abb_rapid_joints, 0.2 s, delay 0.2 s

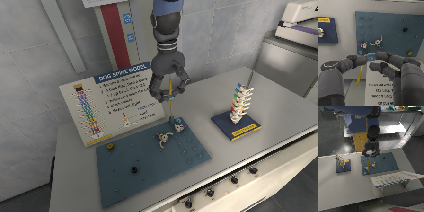R joints 124 23 -112 113 -71 26 93, 674 -28 247, 0 0 -100, 9 100 0, 11, tips 0 -20 159, 15 19 161, -15 6 158. Torso joints 654. Base. Camera 264 183 616, 69 -27 -67, -44 -89 -9
MoveAbsJ [124.5,22.9,-112.0,112.6,-70.7,25.6,93.2], vmax, fine, tool0;
g_MoveTo 10.5;
Set_thumb [0.0,-20.5,159.2];
Set_index [15.2,18.7,161.0];
Set_middle [-15.2,6.4,158.1];
Set_torso [653.9];
Set_base [0.0,0.0,0.0];

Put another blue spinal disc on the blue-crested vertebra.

MoveAbsJ [131.6,30.6,-117.0,118.0,-70.5,29.2,92.3], vmax, fine, tool0;
g_MoveTo 0.0;
Set_thumb [0.0,-15.6,156.3];
Set_index [15.2,12.7,158.0];
Set_middle [-15.2,6.4,157.9];
Set_torso [652.7];
Set_base [0.0,0.1,0.0];
